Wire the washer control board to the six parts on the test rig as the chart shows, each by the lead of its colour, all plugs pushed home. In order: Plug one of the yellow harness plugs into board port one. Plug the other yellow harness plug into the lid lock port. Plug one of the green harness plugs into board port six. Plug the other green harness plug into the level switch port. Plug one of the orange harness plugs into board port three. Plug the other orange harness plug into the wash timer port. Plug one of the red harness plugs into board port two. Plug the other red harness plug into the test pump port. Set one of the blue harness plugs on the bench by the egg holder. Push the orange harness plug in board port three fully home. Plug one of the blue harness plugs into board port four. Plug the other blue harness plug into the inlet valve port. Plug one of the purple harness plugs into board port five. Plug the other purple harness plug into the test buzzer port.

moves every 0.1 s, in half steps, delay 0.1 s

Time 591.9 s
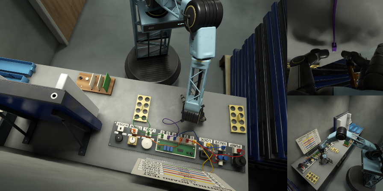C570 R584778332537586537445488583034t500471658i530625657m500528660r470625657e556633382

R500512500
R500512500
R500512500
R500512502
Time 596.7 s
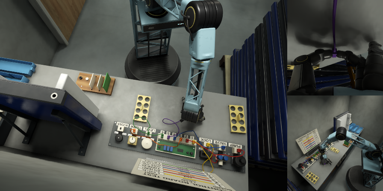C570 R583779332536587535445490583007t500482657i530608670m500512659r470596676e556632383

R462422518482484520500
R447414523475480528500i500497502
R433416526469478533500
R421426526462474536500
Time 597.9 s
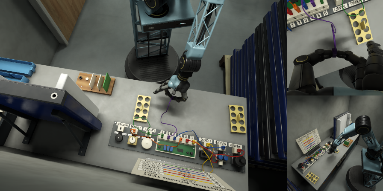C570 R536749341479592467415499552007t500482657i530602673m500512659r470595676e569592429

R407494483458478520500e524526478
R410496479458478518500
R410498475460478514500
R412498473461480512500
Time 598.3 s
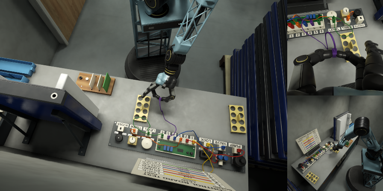C570 R518747337475576440407499538007t500482657i530598675m500512659r470595676e571596426

R420498474465482511500e484558414
R430500477469482509500e484564414
R447500483475486506500e483554428
R463502488484490502500e483540448
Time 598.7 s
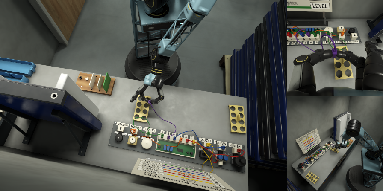C570 R502746331479558421403499525007t500482657i530598675m500512659r470595676e568605410

R480500494490494501500
hold
hold
hold
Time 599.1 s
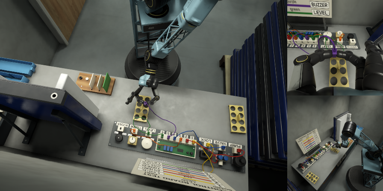C570 R497746330482551416402500520007t500482657i530598675m500512659r470595676e565610403

hold
R491502493
R479502486
R460504474
R443506462e461514466
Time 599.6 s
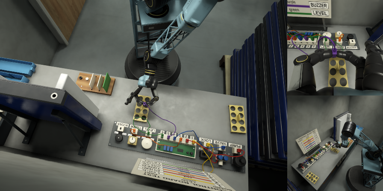C570 R496746328482551416402500520007t500482657i530598675m500512659r470595676e564611402

R425510446e450524453
R412516433e439532446
R405524420e432542439
R404532416e430552437
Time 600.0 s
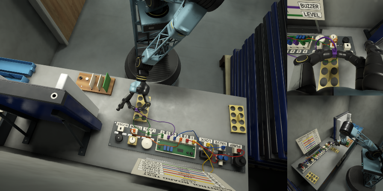C570 R482748318482551416402500520007t500482657i530598675m500512659r470595676e554616393

R414540419e438560440
R425546428e445562444
R443550442e458560454
R458548456e468556461
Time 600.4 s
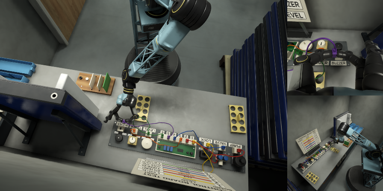C570 R464755302482551416402500520007t500482657i530598675m500512659r470595676e541627381

R474540473e481546472
R483530486e490532481
R492520497e495520489
R496514500e499512494
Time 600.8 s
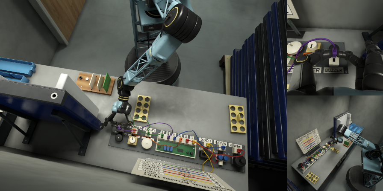C570 R458763296482551416402499520007t500482657i530598675m500512659r470595676e536636375

Re500506498
hold
hold
hold
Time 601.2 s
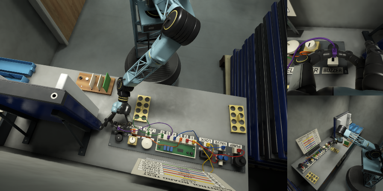C570 R457765296482551416402499520007t500482657i530598675m500512659r470595676e536638374

R502502502
R503504506498500500500
R505506511496502502500
R505506511496502502500
R503508508496502502500
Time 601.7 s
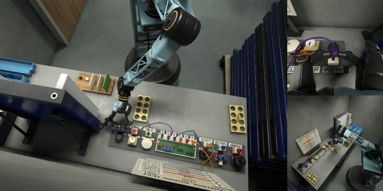C570 R457766297482550415402499521007t500482657i530598675m500512659r470595676e536639374

R499510506
R500512504
R500512500
R500512500
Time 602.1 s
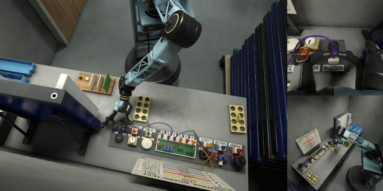C570 R458767298481548414402499522007t500482657i530598675m500512659r470595676e537641373

hold
R500500500
hold
hold
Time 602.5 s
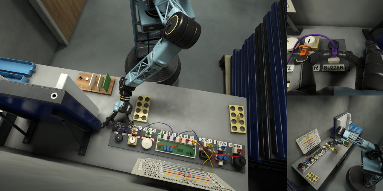C570 R458769298481548414402499522007t500482657i530598675m500512659r470595676e537642372

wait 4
R498504500
R498508502
R498512502
R498516500
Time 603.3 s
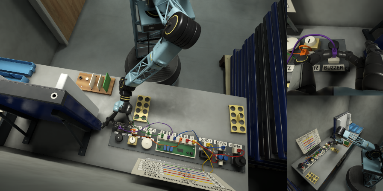C570 R458769298481548414402499522007t500482657i530598675m500512659r470595676e537643372

hold
R500500500
hold
hold
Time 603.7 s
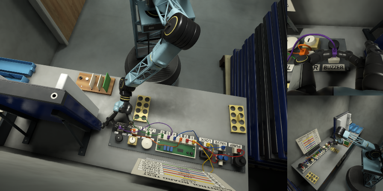C570 R458770298481548414402499522007t500482657i530598675m500512659r470595676e537643372

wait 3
R498500500
R498504500
R498510500
R498514498
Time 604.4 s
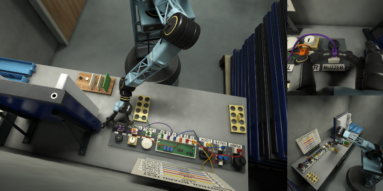C570 R458770298481548414402499522007t500482657i530598675m500512659r470595676e536643372

R498518498
R498522498m500473482
R498526498m500472481
R498522498
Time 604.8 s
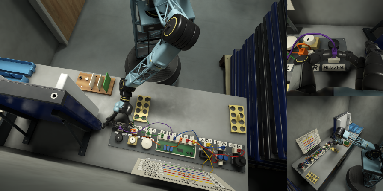C570 R458771297481547414402499522007t500482657i530598675m500512659r470595676e536644371

hold
R498522498
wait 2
R498508500
R498496500e504498502
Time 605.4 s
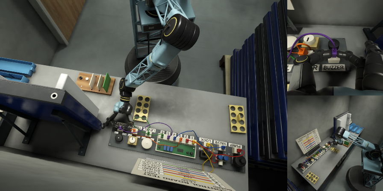C570 R458771297481548414402499522007t500481657i530598675m500512659r470595676e536644371

R498494500
hold
hold
R500500500500500500500
hold
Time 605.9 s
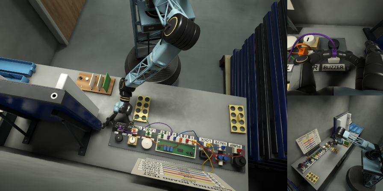C570 R458771297481548415402499522007t500481657i530598675m500512659r470595676e537644372

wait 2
Rt500516491m500476484
Rt500507496m500489494
Rt500499500m500499500
Rm500500501
Rt500499500m500500499
R500500500m500500499
Rt500498499i500502499m500502499r500502499
Rt500494500i500508496m500508500r500509496
Rt500490500i500514491m500513500r500516492
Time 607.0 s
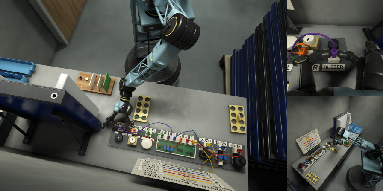C570 R458771298481548415402499522013t500478657i530599675m500515659r470596675e537644372

Rt500490501i500513491m500512501r500517490
Rt500495500i500511492r500516489
Rt500499500i500513490m500502500r500514490
Rt500501500i500511491r500510492
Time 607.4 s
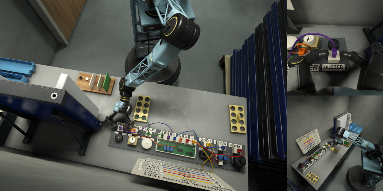C570 R458771298481548415402499522035t500469658i530614665m500527660r470616664e537644372

Ri500508494r500506495
Ri500509492
Ri500510492
Ri500508493r500505496
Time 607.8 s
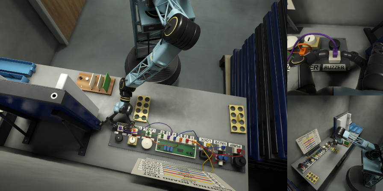C570 R459771297481548415402499521034t500470658i530617663m500527660r470621660e537644372

Ri500510491
Rr500503497
Ri500511490
R496498504i500512489
R495492508
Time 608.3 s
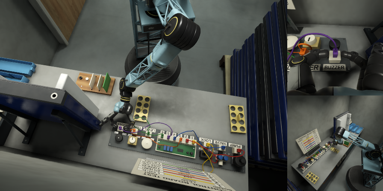C570 R459771297481548415402499521033t500470658i530618663m500527660r470625657e537644372

R497486514498502500500i500512488
R498476522
R503466534i500513487
R510448545500502500500i500515485e513448529
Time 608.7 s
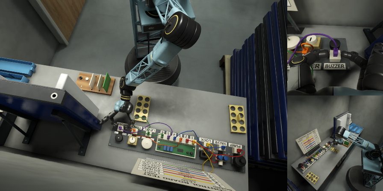C570 R459769299481548414402499521033t500470658i530619662m500527660r470625657e537641373

R518436558504500500500i500515484e520428542
R528424565508500499500i500515484e522404558
R540418568510500497500i500502498e521388574
R544422567515500495500i500498502e518384586
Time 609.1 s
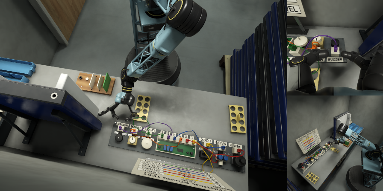C570 R463757310481550415402499521033t500470658i530629652m500527660r470625657e540628381

R546428563519500496500i500497503
R545434557520500496500i500498502e516396598
R545442555520500496500e512404600
R543448550523500494500e498408604
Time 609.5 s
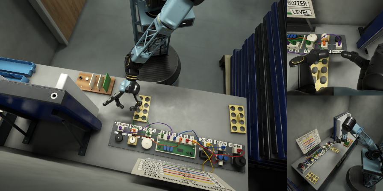C570 R472743323482559421402499521033t500470658i530625657m500527660r470625657e544606398

R541448548523500494500i500500499e481408611
R539448548522500496500e469412611
R542452546522500496500i500501499e457418610
R540456544523500494500i500505496e445426609
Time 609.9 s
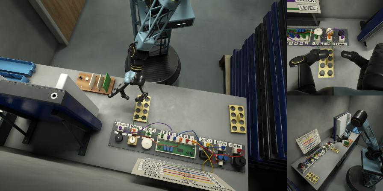C570 R480733333484570430402499521033t500470658i530622660m500527660r470625657e542589419

R538456544523500494500i500505496
R532462537519500496500i500502498
R526470527514498497500
R515484516i500501499
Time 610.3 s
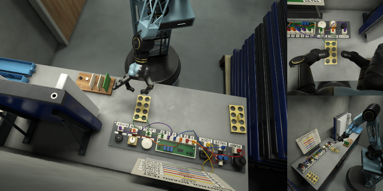C570 R488725342487579440402500522033t500470658i530625657m500527660r470625657e532576439

R505492507
R504498504502500498500
Ri500502498
hold
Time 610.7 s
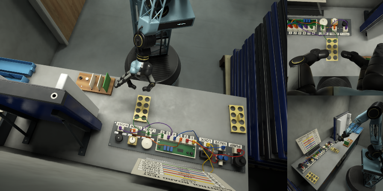C570 R490723344488581443402500521033t500470658i530624658m500527660r470625657e527574444

hold
hold
hold
hold
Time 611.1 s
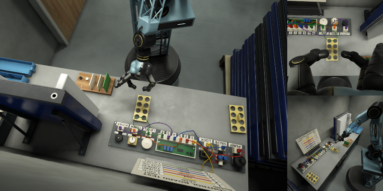C570 R490723344488582444402500521033t500470658i530623659m500527660r470625657e526574445

hold
hold
hold
hold
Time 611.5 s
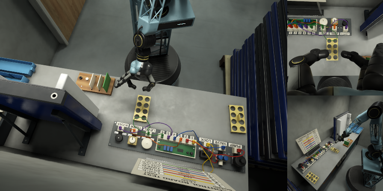C570 R490723344488582444402500521033t500470658i530623659m500527660r470625657e526574445

hold
hold
hold
hold
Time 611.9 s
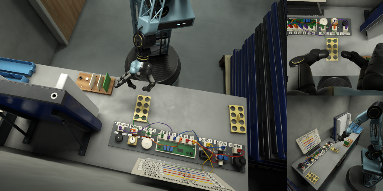C570 R490723344488582444402500521033t500470658i530623659m500527660r470625657e526574445

done
